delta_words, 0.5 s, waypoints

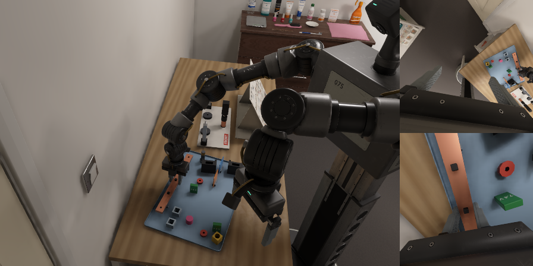R -57 1129 959, 0 100 0, 94 0 -34, 31. L 144 614 418, 0 100 0, -46 0 89, 110. Base. Camera 1952, 3 66 75, 100 -5 0

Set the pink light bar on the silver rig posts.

R right 26 up 93 away 157 ccw 5 close 11 L right 1 away 1 tipaway 0 B500500500
